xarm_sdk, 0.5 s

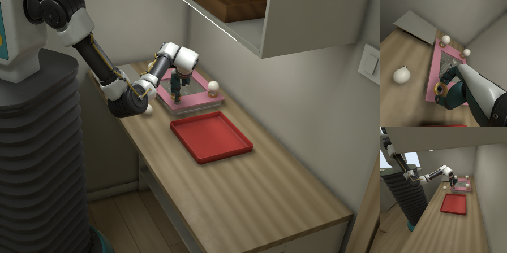R 463 -337 87, -1 0 -100, 84 54 0, 34, tips 16 21 124, 23 70 125, 6 70 125, -10 43 56, -22 42 50. Base. Camera -1044 -1008 1033, 77 31 -55, 41 -91 6
arm.set_servo_cartesian([463.4, -336.7, 86.9, -179.7, -0.2, 122.6])
arm.set_gripper_position(303)
arm.move_thumb(16.5, 20.8, 124.4)
arm.move_index(23.4, 69.9, 125.1)
arm.move_middle(6.3, 70.3, 125.0)
arm.move_ring(-10.0, 43.3, 55.9)
arm.move_little(-22.1, 41.8, 50.5)
base.move(0.0, 0.0, 0.0)

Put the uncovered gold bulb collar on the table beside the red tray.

arm.set_servo_cartesian([343.5, -315.7, 51.8, -179.8, 0.3, 120.5])
arm.set_gripper_position(165)
arm.move_thumb(17.0, 39.1, 120.5)
arm.move_index(21.8, 60.0, 122.6)
arm.move_middle(6.4, 62.2, 122.2)
arm.move_ring(-10.1, 43.5, 55.9)
arm.move_little(-21.7, 41.8, 50.4)
base.move(0.2, 0.1, 0.0)
